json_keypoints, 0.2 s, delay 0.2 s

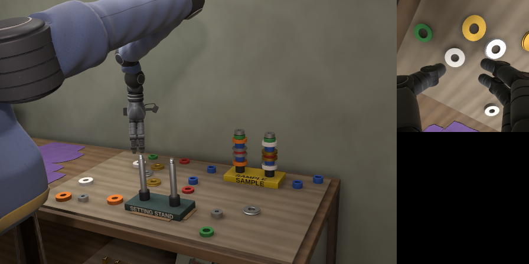R 842 15 107, -3 2 -100, -87 -49 2, 59, tips 0 -41 176, 15 40 178, -15 40 178. Base. Camera -483 -818 612, 88 38 -29, 38 -92 -5
{"arm": {"points": [845.5, 12.2, 226.8, 876.1, 34.2, 106.2, 807.2, -4.4, 107.5], "thumb": [0.0, -41.4, 176.3], "index": [15.2, 39.9, 177.6], "middle": [-15.2, 40.2, 178.1]}, "base": [0.0, 0.0, 0.000]}

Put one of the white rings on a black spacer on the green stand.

{"arm": {"points": [860.2, 26.2, 196.6, 894.5, 45.6, 76.6, 825.3, 7.6, 76.7], "thumb": [0.0, -41.5, 176.3], "index": [15.2, 39.7, 177.5], "middle": [-15.2, 40.3, 178.1]}}
